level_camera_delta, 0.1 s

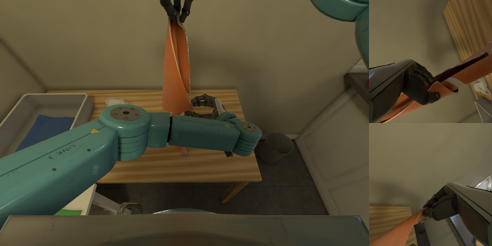R -16 165 439, 11 95 28, 61 -29 73, 0, tips 16 38 125, 22 50 126, 3 46 125. L 31 434 375, -85 34 39, -42 0 -91, 30, tips 15 -24 124, 21 -70 126, 4 -69 125. Base. Head 0 54. Camera 848, 0 81 58, 100 0 0

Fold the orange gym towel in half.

R500500500t502531485i497478490m502492495 L490503505500500500501t500500500i500501499m500500500 B500500500
